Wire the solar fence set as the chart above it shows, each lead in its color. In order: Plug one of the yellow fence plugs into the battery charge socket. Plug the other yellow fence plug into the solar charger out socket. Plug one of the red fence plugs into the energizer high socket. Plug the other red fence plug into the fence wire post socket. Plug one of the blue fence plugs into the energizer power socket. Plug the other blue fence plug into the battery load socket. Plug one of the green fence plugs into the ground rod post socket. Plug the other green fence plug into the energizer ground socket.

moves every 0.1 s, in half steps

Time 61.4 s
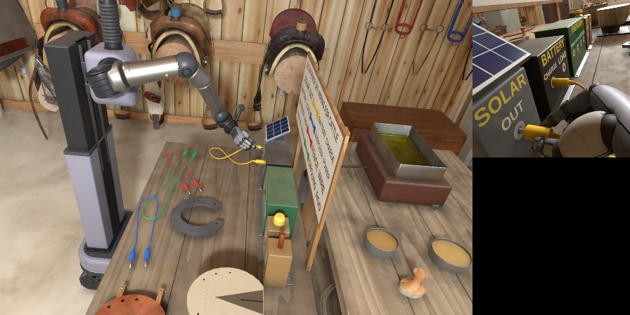C533 R528679542586550494494500400001t510530604i513550605m506537553r492535547e458600542

R538502498i509461473
R542504497
R539504497
hold
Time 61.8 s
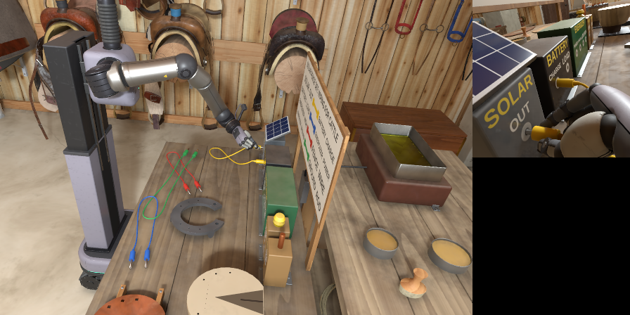C533 R530678542586551494493500400000t504532602i513550606m506537553r492536547e458602542

R519504496
R505502497
hold
hold
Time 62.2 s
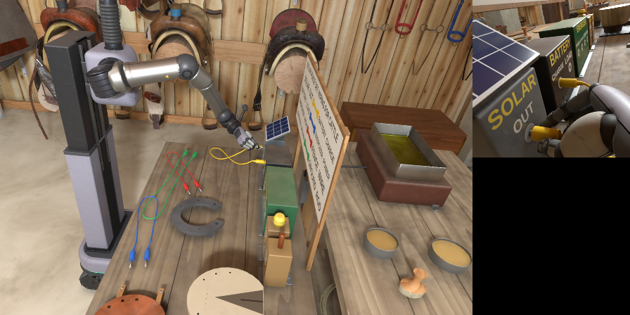C533 R531679542586550494493500400000t505531603i513550605m506537553r492536547e458601542

hold
R502500499t513536479
R498500501t511527487i506469483m500500502r500499502
Rt509508497i502489495m500499506r500499504
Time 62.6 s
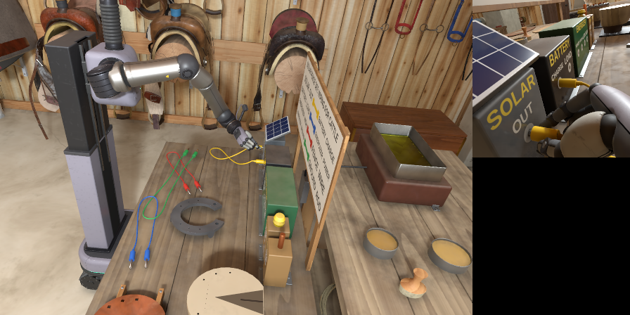C533 R531679542586550494493500400000t505530603i514550605m506537554r492535548e458601542

R497500502t508493501i499505499r500498508
R491500501t508492501i499508500m499500507r500499507
R484500499t507492501i498508500r500499506
R484500499t503495501m500500503r500500505
